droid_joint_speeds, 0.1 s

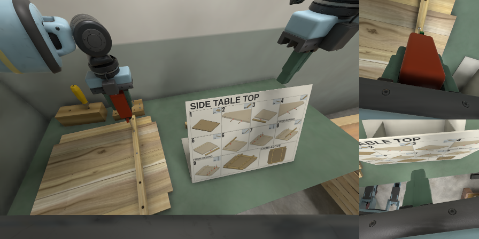R joints 143 48 -89 103 -68 106 -142, 462 -247 344, 1 0 -100, 34 -94 1, 0. L joints 140 38 -110 98 107 -82 72, 517 195 204, -1 0 -100, 27 -96 -1, 42. Torso joints 405. Base. Head 0 50. Camera 190 -1 515, 64 0 -77, 0 -100 0

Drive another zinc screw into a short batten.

[0.00, 0.00, 0.00, 0.00, 0.00, 0.00, 0.00, 1.00, 0.00, 0.00, 0.00, 0.00, 0.00, 0.00, 0.00, 0.71, 0.000, 0.000, 0.000, 0.00, 0.00, 0.00]
